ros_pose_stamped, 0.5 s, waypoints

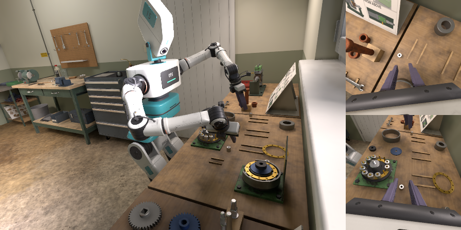R 523 -162 870, -1 67 -74, 100 1 0, 38. L 509 253 884, 24 18 -96, 59 -81 -1, 38. Base. Camera 755 -1018 1363, -49 79 -36, 87 48 -12
right_pose: {position: {x: 0.5232, y: -0.1621, z: 0.8701}, orientation: {x: -0.658, y: -0.661, z: -0.252, w: 0.257}}
right_gripper: {position: 0.0377}
left_pose: {position: {x: 0.5086, y: 0.2530, z: 0.8838}, orientation: {x: -0.941, y: -0.305, z: -0.141, w: 0.049}}
left_gripper: {position: 0.0377}
base: {forward: 0.0000, left: 0.0000, turn_left: 0.000}

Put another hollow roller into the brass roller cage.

right_pose: {position: {x: 0.5231, y: -0.1620, z: 0.8702}, orientation: {x: -0.658, y: -0.661, z: -0.252, w: 0.257}}
left_pose: {position: {x: 0.5463, y: 0.2935, z: 0.8680}, orientation: {x: -0.849, y: -0.494, z: -0.162, w: 0.098}}
